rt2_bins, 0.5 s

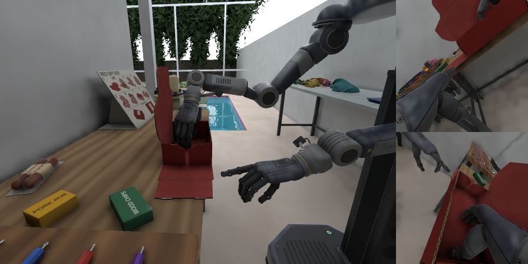R 597 -38 797, 1 -1 -100, 19 98 -1, 71, tips 15 4 124, 21 92 125, 4 87 124, -13 90 122, -27 90 109. L 409 196 731, 40 3 -92, -91 -6 -40, 75, tips 18 -19 125, 27 -144 97, 4 -74 126, -13 -75 122, -27 -77 109. Base. Camera 522 658 1064, 7 -95 -32, -100 -7 -1

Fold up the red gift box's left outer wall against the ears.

0 128 128 128 128 128 128 72 128 128 128 128 126 128 128 129 128 128 128 128 128 128 128 159 130 117 128 121 126 56 128 128 128 128 130 130 128 128 128 128 128 128 128 128 128 128 128 128
